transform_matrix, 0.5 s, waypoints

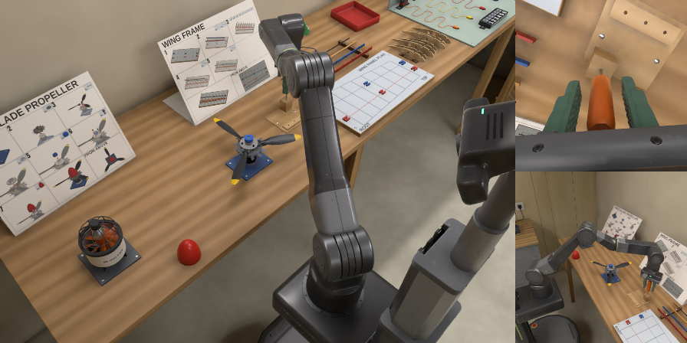R 618 -402 105, 0 0 -100, -49 87 0, 40. Base. Camera -211 548 1068, 48 -47 -75, -70 -72 0
matrix: -0.873 -0.488 0.000 0.618 -0.488 0.873 0.001 -0.402 -0.001 0.000 -1.000 0.105; gripper: 0.040
base: 0.000 0.000 0.000

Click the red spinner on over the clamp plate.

matrix: -0.873 -0.488 -0.001 0.619 -0.488 0.873 0.000 -0.402 0.001 0.001 -1.000 0.127
